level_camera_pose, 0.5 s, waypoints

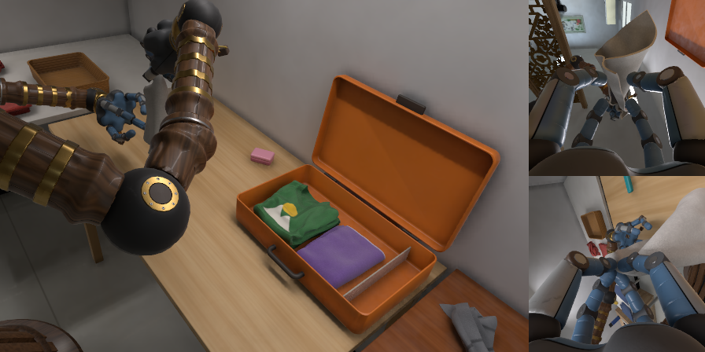R -224 424 958, -44 62 64, -50 42 -75, 4, tips 0 -14 175, 14 1 174, -5 10 173, -9 -4 172. L -320 634 1039, 68 -18 -71, 60 69 40, 50, tips 0 35 179, 35 0 179, 0 -34 179, -35 0 179. Base. Camera 850, 5 61 79, 100 -8 0
R444606490456562564450542425004t500500500i500500500m500500500r500500500 L420659510568482429560569540050t500500500i500500500m500500500r500500500 B500500500

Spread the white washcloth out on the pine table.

R445606489454551573440543433000t500513491i477499485m505478485r517504488
